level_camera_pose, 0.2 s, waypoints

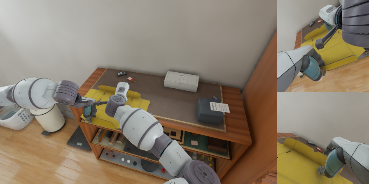R -120 666 714, 3 85 53, 25 -52 82, 24, tips 21 29 153, 22 92 155, 9 54 93. L -291 667 523, -5 97 -26, -14 -26 -96, 0, tips 21 -50 151, 30 -66 153, 6 -71 154. Base. Camera 715, -3 68 74, 100 5 0
R470667429503585553525448582024t500500500i500500500m500500500 L427667381495597474486474404000t500500500i500500500m500500500 B500500500

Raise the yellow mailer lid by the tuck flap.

R469667426503586550526451583022t501498501i501492499m499500500 Lt505476490i499514494m501511494
